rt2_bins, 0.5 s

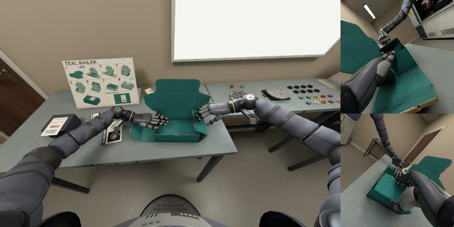R 488 -172 949, -2 50 -87, -2 87 50, 52, tips 15 13 124, 21 80 126, 4 80 125, -12 81 121, -27 83 109. L 499 92 855, -9 -49 -87, 1 87 -49, 27, tips 51 -105 74, 27 -144 97, 4 -150 106, -18 -144 98, -40 -122 86. Base. Head 0 48. Camera 127 0 1411, 67 0 -74, 0 -100 0

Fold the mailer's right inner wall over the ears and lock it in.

0 128 154 108 99 126 127 132 128 129 128 128 123 128 128 124 128 128 123 128 128 124 128 128 128 128 128 128 128 181 127 128 128 128 128 128 128 128 128 128 128 128 128 128 128 128 128 128 128 128
